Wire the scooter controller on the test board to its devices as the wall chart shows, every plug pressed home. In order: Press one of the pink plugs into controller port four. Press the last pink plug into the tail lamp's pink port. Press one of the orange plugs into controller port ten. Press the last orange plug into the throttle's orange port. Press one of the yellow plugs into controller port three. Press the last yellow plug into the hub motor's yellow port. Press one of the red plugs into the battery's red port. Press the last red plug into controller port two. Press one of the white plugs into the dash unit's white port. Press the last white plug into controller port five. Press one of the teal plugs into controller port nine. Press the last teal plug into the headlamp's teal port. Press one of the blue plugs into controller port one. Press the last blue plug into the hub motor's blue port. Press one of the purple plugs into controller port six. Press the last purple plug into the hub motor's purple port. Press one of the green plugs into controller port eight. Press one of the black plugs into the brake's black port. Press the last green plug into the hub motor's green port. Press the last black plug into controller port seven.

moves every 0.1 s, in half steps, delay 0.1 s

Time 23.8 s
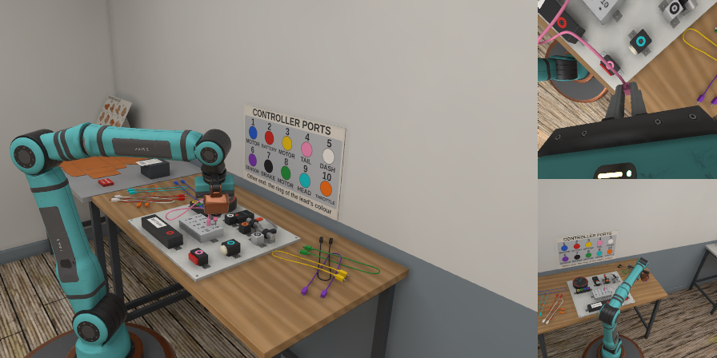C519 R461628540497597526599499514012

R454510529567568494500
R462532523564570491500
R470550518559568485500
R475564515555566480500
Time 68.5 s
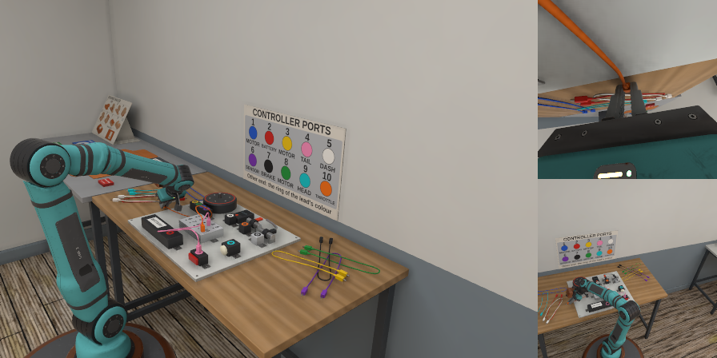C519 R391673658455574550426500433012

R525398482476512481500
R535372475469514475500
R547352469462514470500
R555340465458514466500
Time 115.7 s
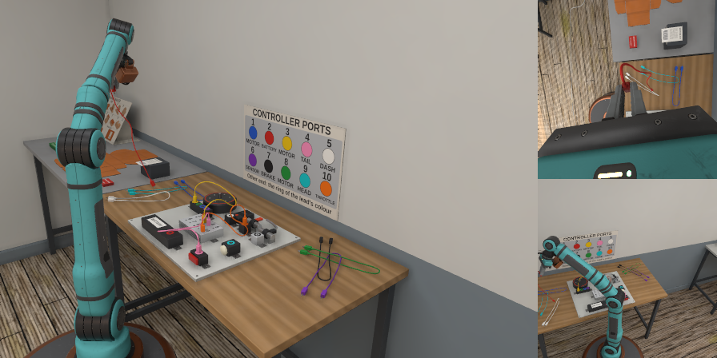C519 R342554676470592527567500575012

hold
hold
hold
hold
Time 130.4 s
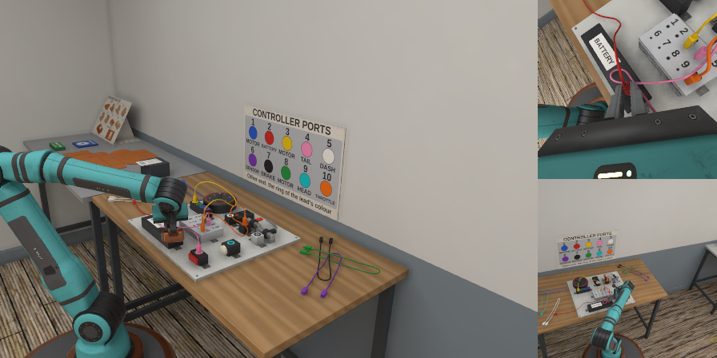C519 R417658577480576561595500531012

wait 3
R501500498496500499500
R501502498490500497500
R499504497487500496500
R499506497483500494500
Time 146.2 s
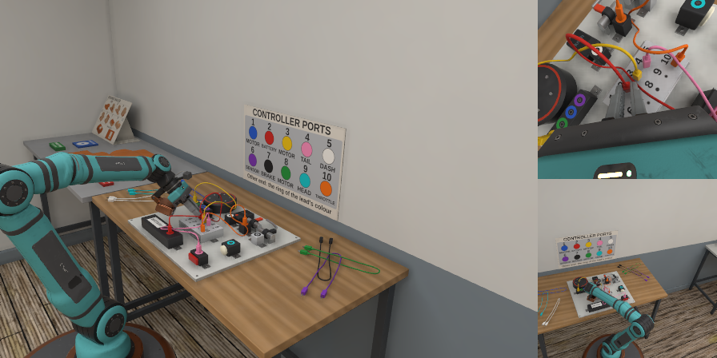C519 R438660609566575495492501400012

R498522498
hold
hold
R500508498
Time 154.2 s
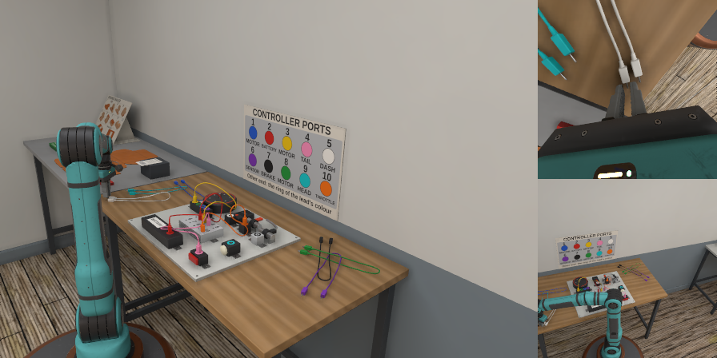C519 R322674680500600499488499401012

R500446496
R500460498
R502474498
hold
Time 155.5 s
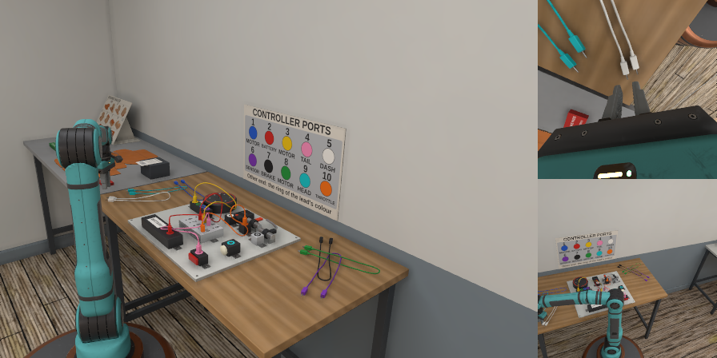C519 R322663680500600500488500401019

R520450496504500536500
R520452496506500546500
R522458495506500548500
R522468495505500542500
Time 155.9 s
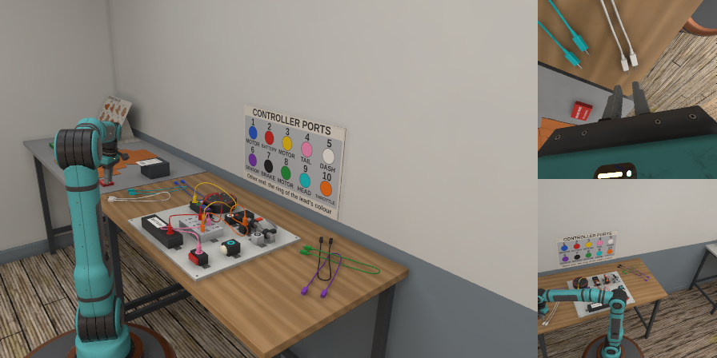C519 R325657680482598502488500401019

R518480496504500530500
R514490496
hold
hold
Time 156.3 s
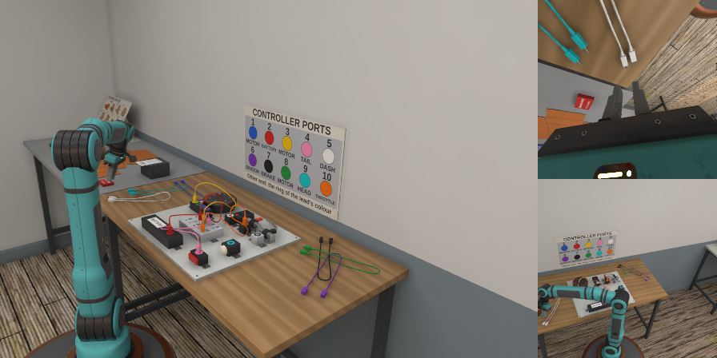C519 R327654679467594504488500401019

hold
hold
R496510497501500492493
R488528498500500482500
R477556497496500466500
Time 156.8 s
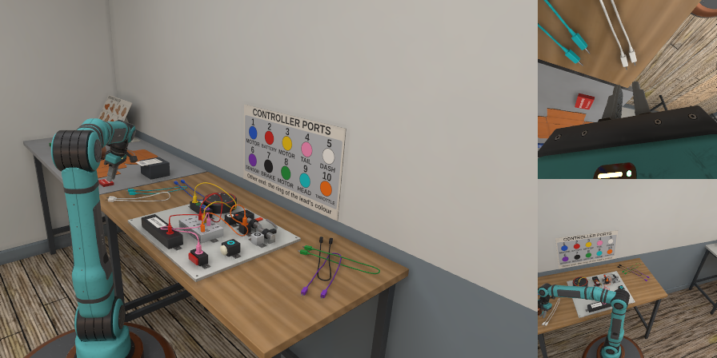C519 R328654679467594504488500401013

R469578498494500452500
R469588498494500450500
R473586497494500454500
R482574498498500468500
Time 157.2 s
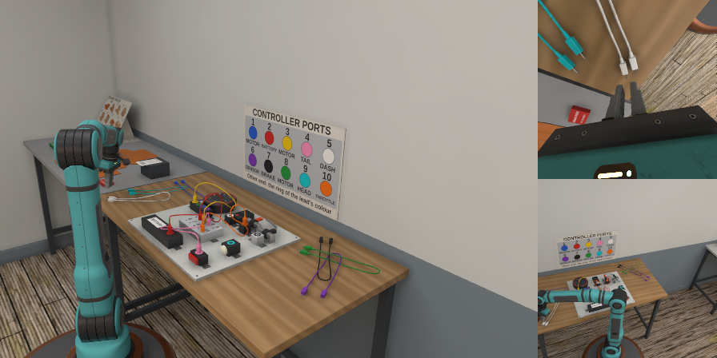C519 R324664679486599501488500401012

R490560497
R496544497
R500528496
hold
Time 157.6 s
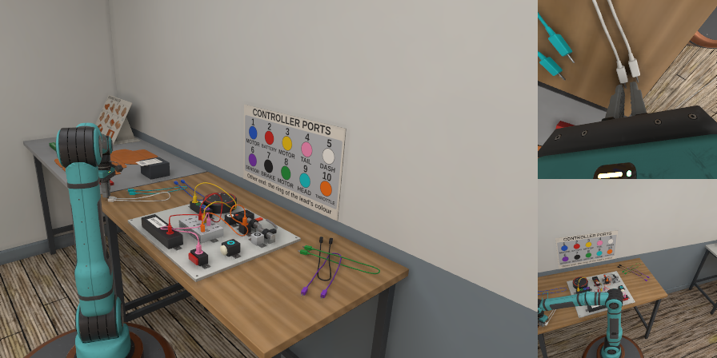C519 R322675679500600500487500401012

R500506498
hold
hold
hold
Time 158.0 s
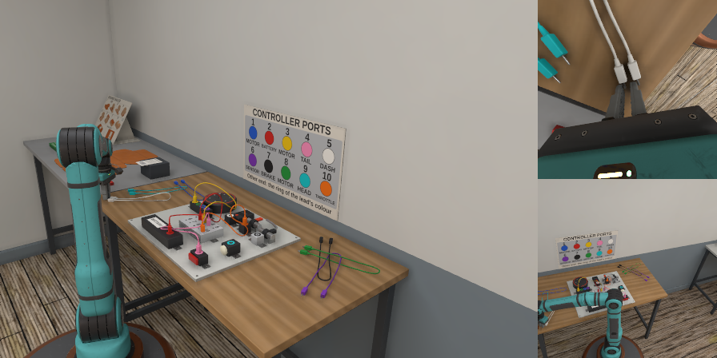C519 R322677679500600500488500401012

hold
R500496498500500500488
hold
hold
hold
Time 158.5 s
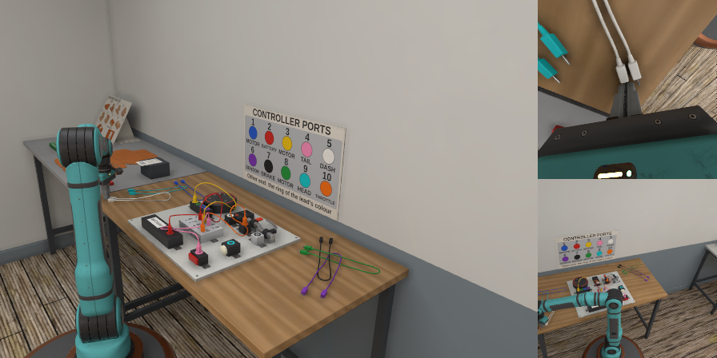C519 R321677679500600500488500401002

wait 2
R500488496
R501476496
R509460495500510500500
R520448496500524500500
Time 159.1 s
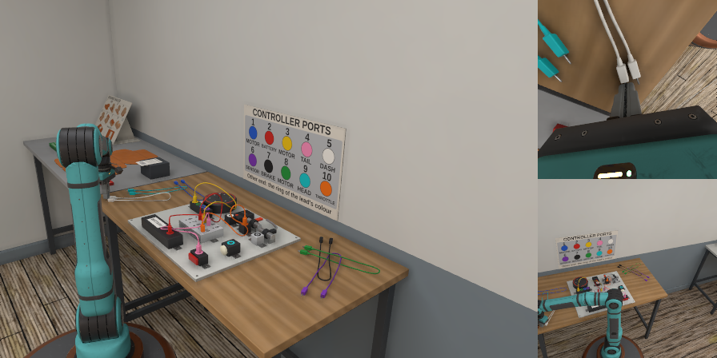C519 R322675679500600500487500401002

R537446493500548500500
R553452491500572500500
R569466489500594500500
R578480487500612500500
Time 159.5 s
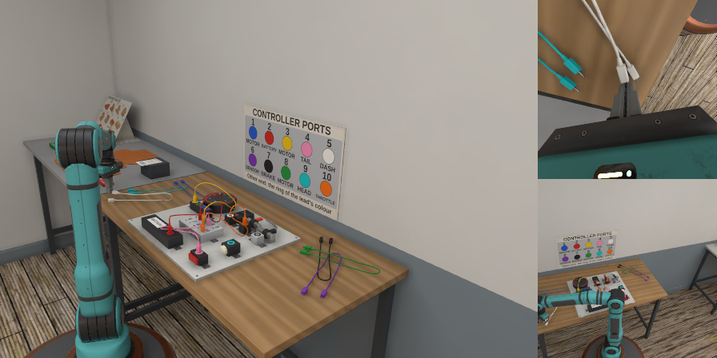C519 R328668678500600500457500410002

R578490487500622500500
R572494488500626500500
R561496489501628499500
R550496490500628497500
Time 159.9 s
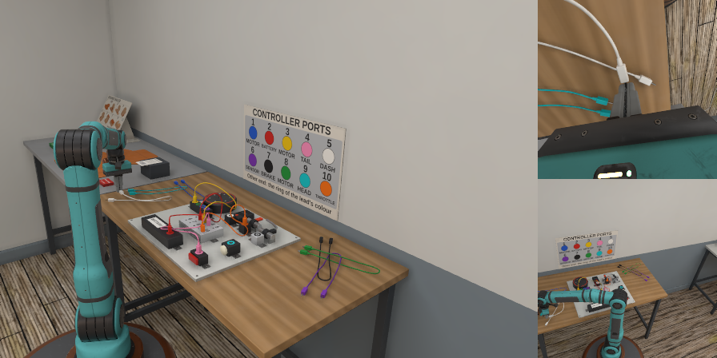C519 R339667677499600500411499454002

R542496493499628497500
R538496493500630500500
R535496493500630500500
R534496493500630500500
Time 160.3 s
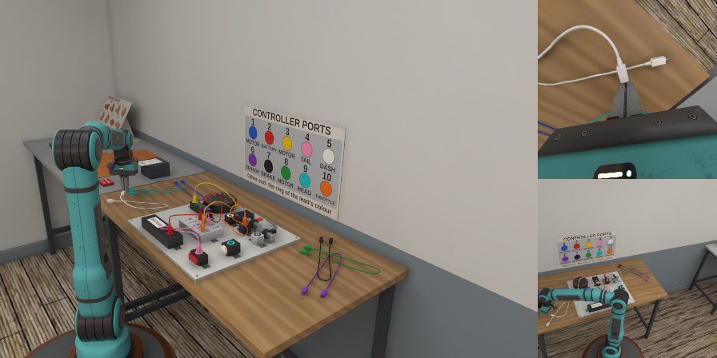C519 R346667676500600500402500519002

R533496491500630500500
R534496493499628498500
R533496492499628498500
R533498493499628498500
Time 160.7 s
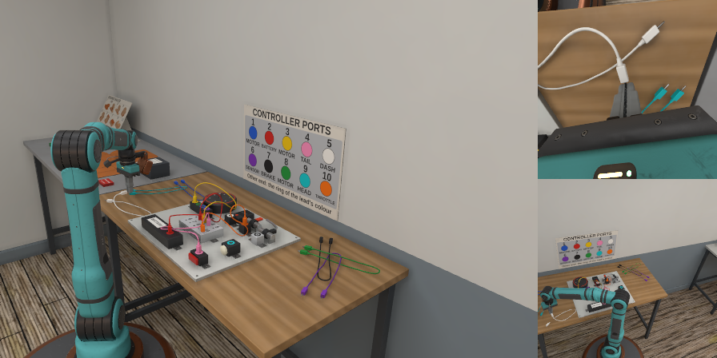C519 R351666675500600500436500577002

R532500493500626500500
R532504493501620498500
R527512495501602498500
R522524494500582500500
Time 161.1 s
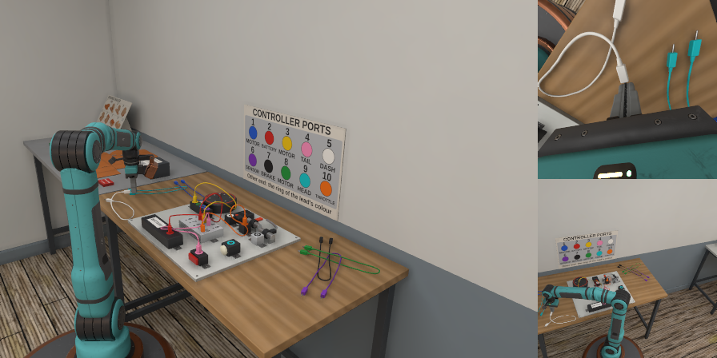C519 R355667675500600500494500600002

R514534497500554500500
R508540496500532500500
R504536498
R502532498
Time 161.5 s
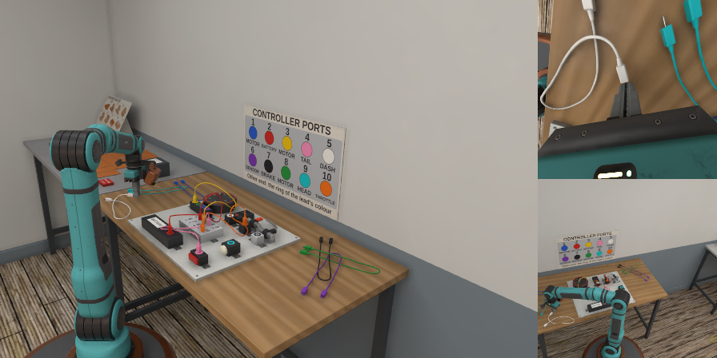C519 R357672675500600500517500599002

R499522496
R500514498
hold
hold
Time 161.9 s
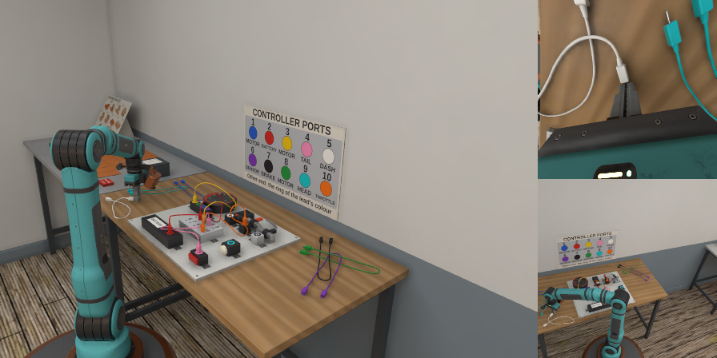C519 R357676675500600500518500598002

hold
hold
hold
R502498498500500500540
hold
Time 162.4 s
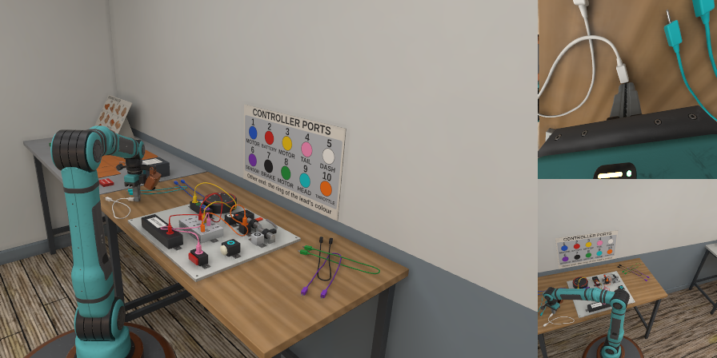C519 R357676675500600500518500598005

hold
hold
hold
R499492496
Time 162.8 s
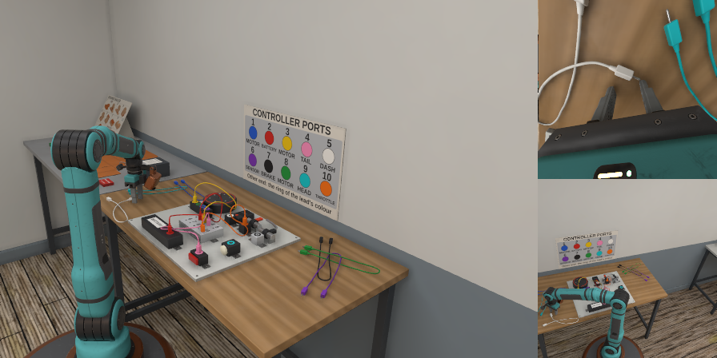C519 R357676675500600500518500598042

R499482496
R499468496
R500454498
R500444498
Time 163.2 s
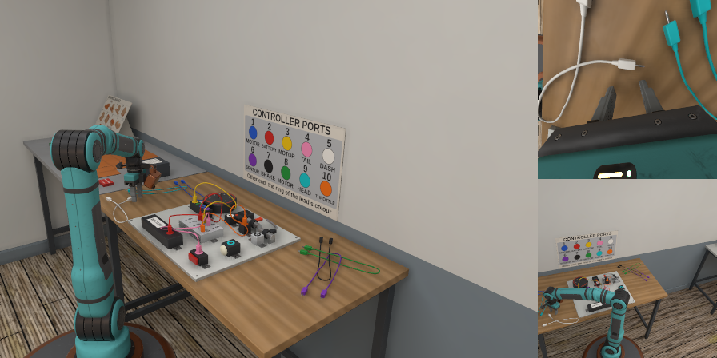C519 R357674674500600500518500598042

R500440498
R500448498
R500460498
R500476498
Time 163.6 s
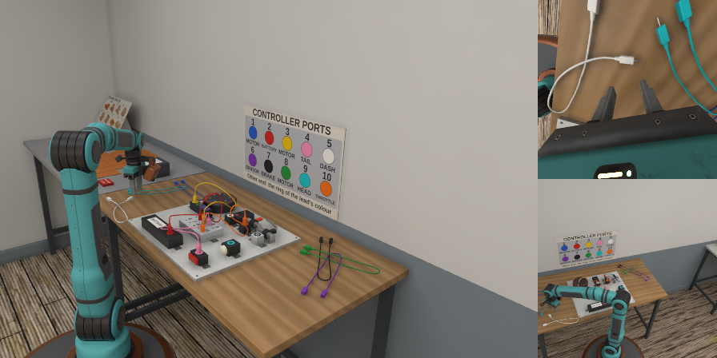C519 R357666674500600500518500598042

hold
hold
hold
hold
R496494499500500500477
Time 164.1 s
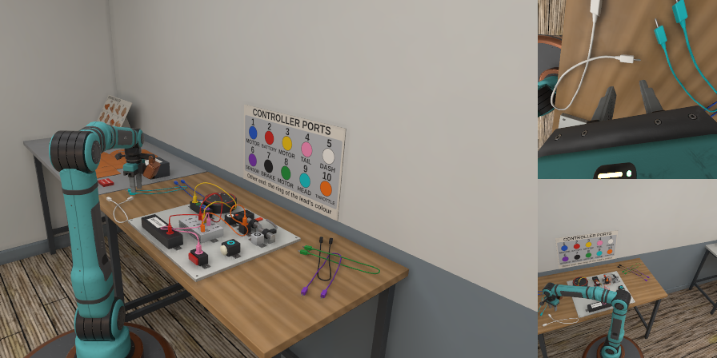C519 R357664675500600500518500598042

R487492498499500496500
R478490500498500488500
R472490501498500478500
R468492502495500464500
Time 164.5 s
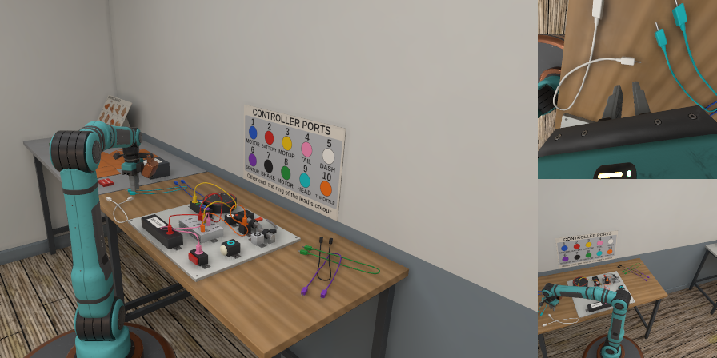C519 R355663675505600499518500598019

R468494502491500451500
R472496501489500441500
R474498503488500433500
R476500502487500429500
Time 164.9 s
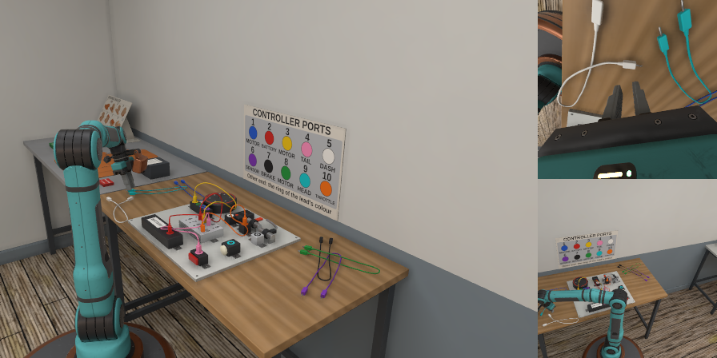C519 R350663675532595494518500598019

R476500500487500427500
R476502500487500431500
R474504501491500439500
R474508501493500452500
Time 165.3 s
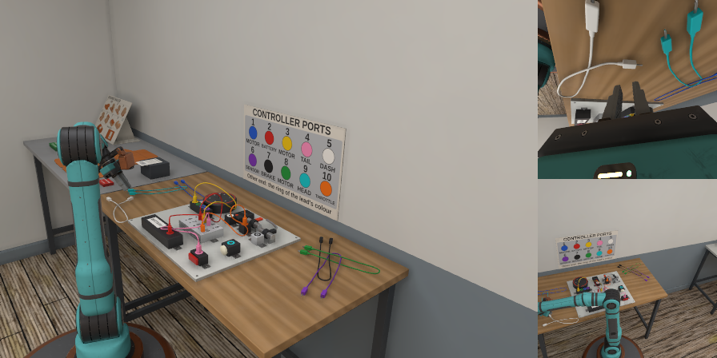C519 R347663676563577488518500598019

R472514501493500465500
R474516501
R478516500
R484512499499500496500
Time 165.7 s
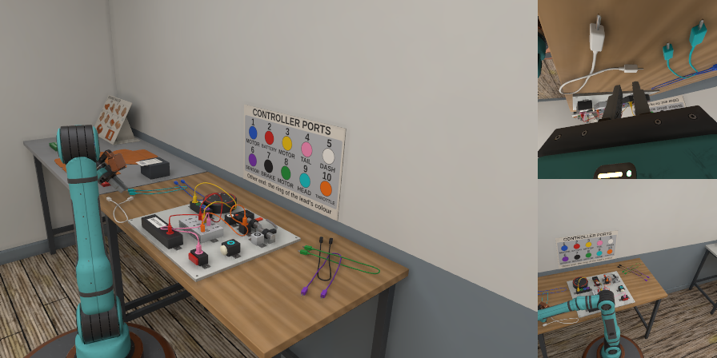C519 R342666676574566486518500598019

R490508500
R494504499
hold
hold
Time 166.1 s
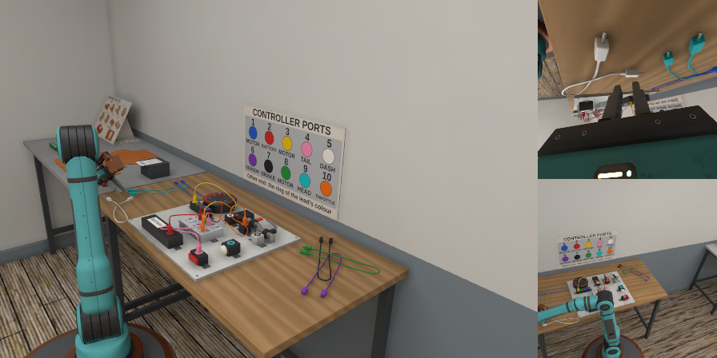C519 R341667677574565486518500598019

hold
R501494496500492500500
R502490491500482500500
R505484485500464500500
R509482476500444500500
R511484473500424500500
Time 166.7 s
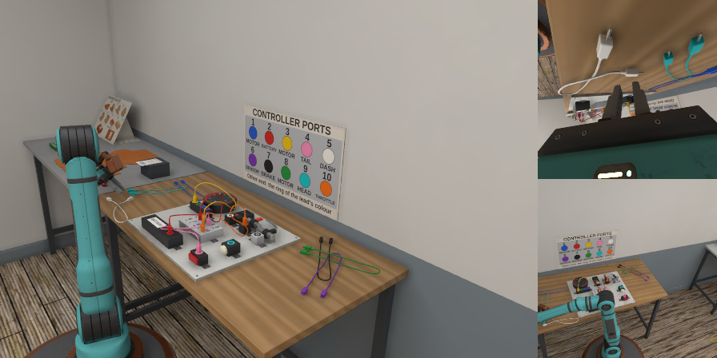C519 R341666676575565492511500599019

R511486472502410500500
R508494474502402500500
R506500479502400500500
R503506482500402500500
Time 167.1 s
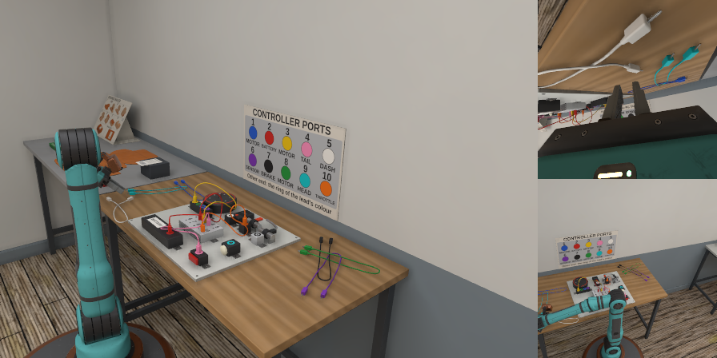C519 R343664672571566527464500593019

R500508485500406500500
R500510488502416501500
R499508489502428501500
R499506490501444501500
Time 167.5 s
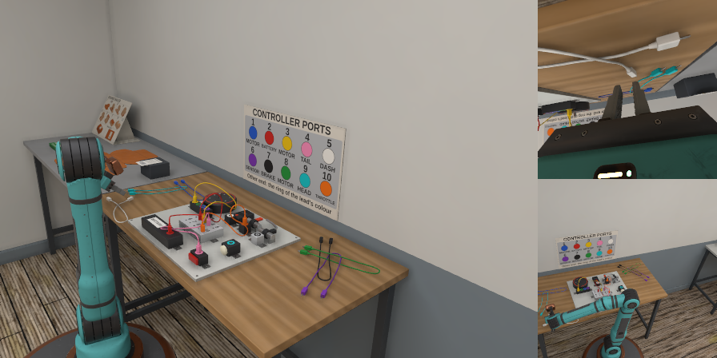C519 R344666670553566553429501570019

R499502493501460502500
hold
hold
R499498498
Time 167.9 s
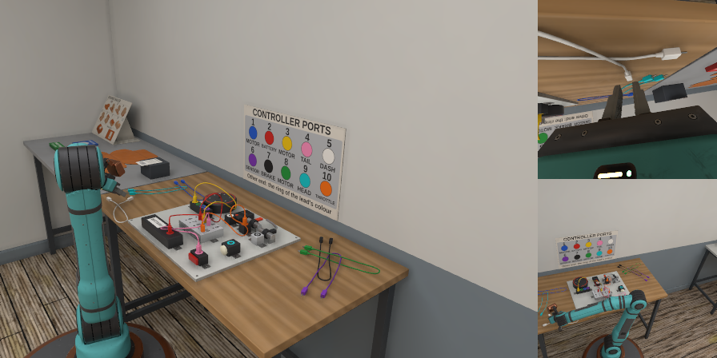C519 R344667669538566565413500550019

R499498498502498499500
hold
hold
R499498498500500500500
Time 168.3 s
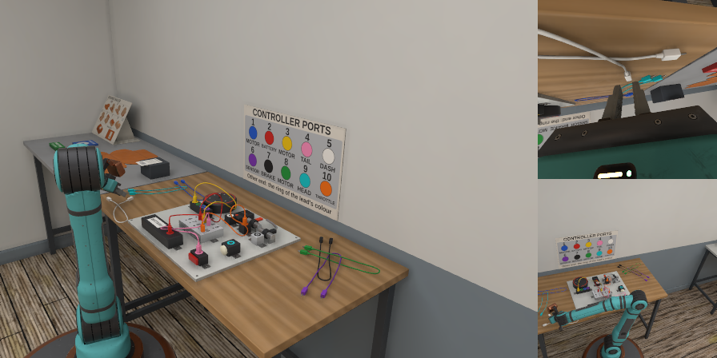C519 R344667669537565566412500548019

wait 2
R503506505500500500508
R508512514
R514524525
R518532533
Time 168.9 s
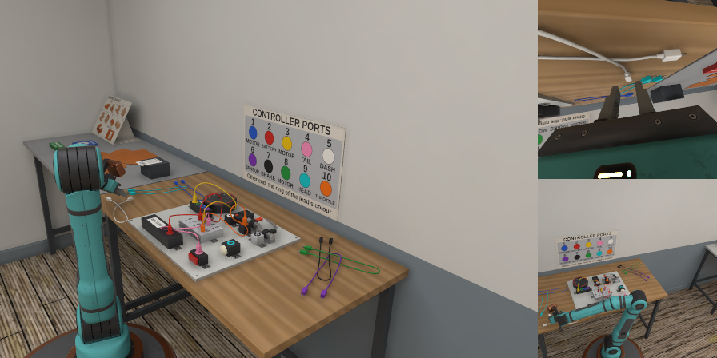C519 R344668670537565566412500548027

R518534533
R517532532
R513522523
R509516516
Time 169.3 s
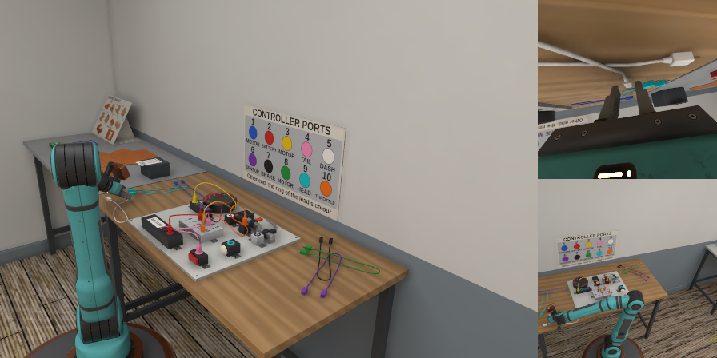C519 R347673675537566566412500548027

hold
hold
hold
hold
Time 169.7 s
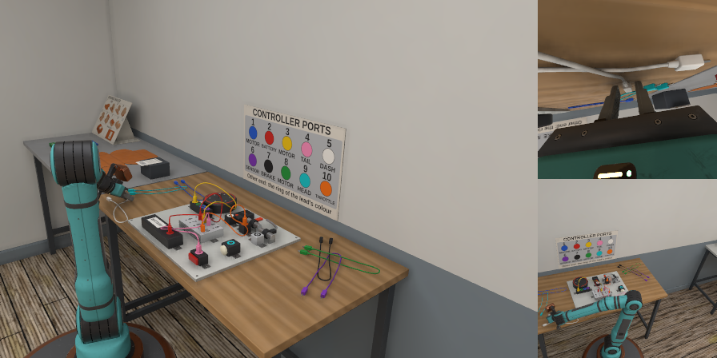C519 R348675678537565566412500548027

R500498500500500500473
hold
hold
R501498497
hold
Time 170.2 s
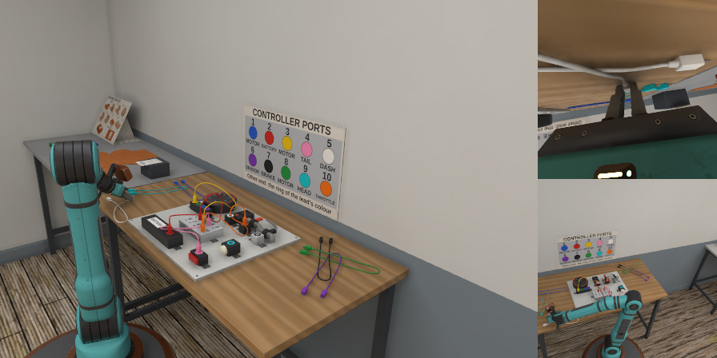C519 R348675678537566566412500548012

hold
R501488497
R501476497498502501500
R508454493493512504500
R517434489489524509500
R535418480481542515500
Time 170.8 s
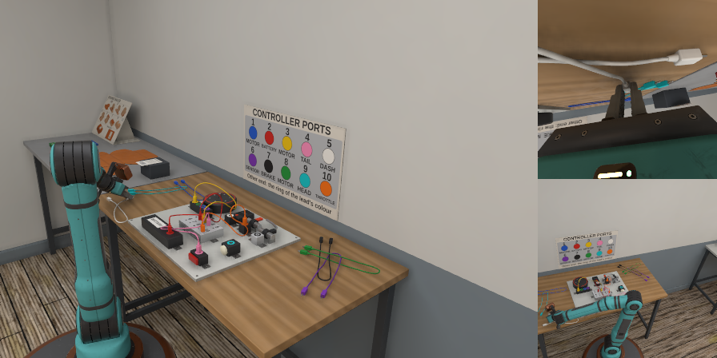C519 R348673678537566565413500549012

R554414469474558523500
R577426457467572530500
R596442447466580538500
R610456438467586543500
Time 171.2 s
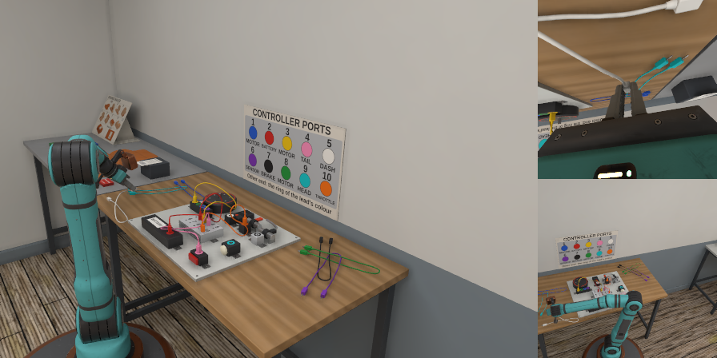C519 R355661674544577547428499570012

R618462434472588547500
R621456434477590549500
R620446435483590552500
R615436438489588553500
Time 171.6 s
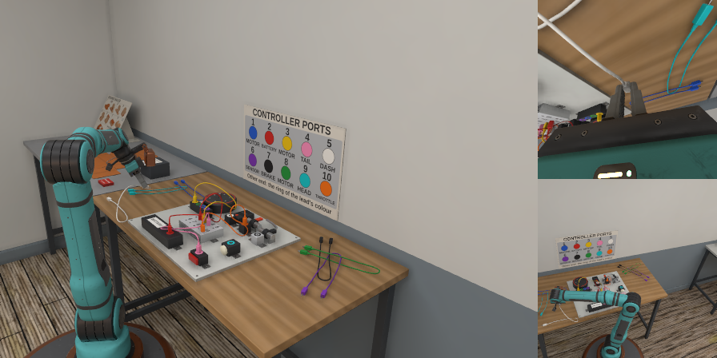C519 R374654664535593512471498596012

R610428442496588552500
R607424444502586553500
R608422446508586550500
R609424445514584549500
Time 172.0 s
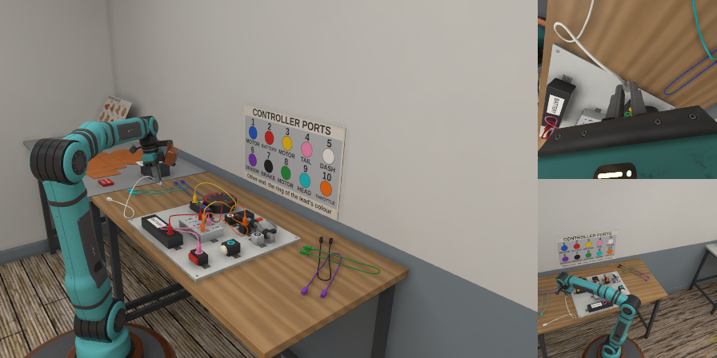C519 R391644656509600500517499599012

R607430447519584547500
R607440448523582543500
R607452446528580540500
R611464447531578535500
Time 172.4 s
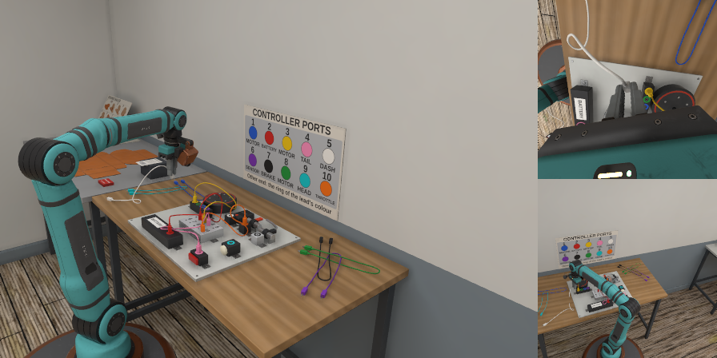C519 R405635649488599508553499585012

R615476446535578531500
R619486444539580529500
R626494442542582525500
R632496438547582520500
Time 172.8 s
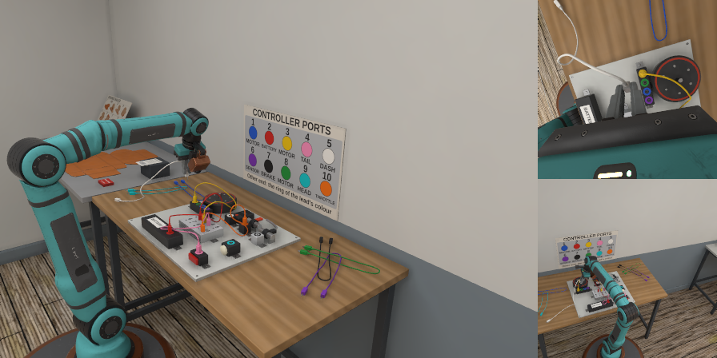C519 R422630641478592532582500557012

R640498434543576514500
R646502432537566509500
R645518432528550504500
R635538436518534502500
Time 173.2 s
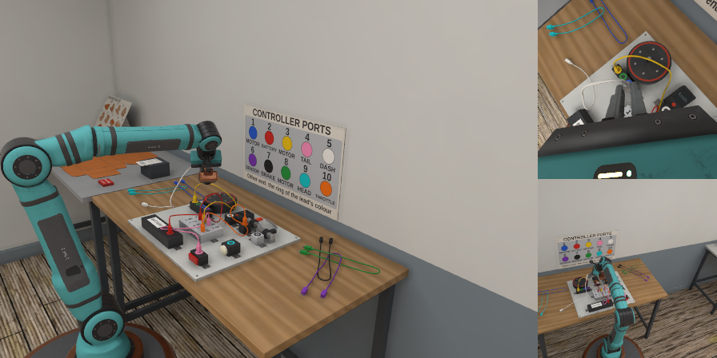C519 R445630631490579561599500516012

R614564445
R588584456
R558594470
R533596482
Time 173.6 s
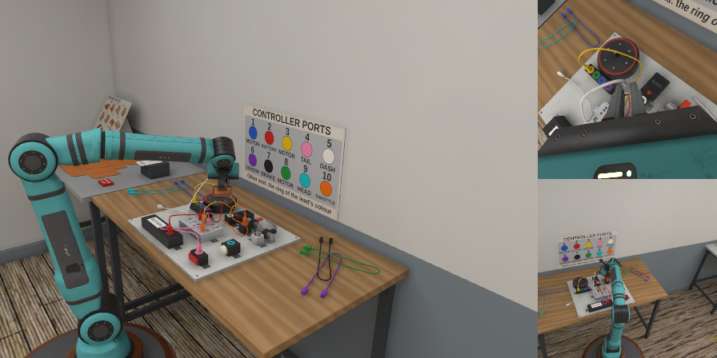C519 R462639623496575566600501505012

R515584491
R504570496
R500552498
R498538500
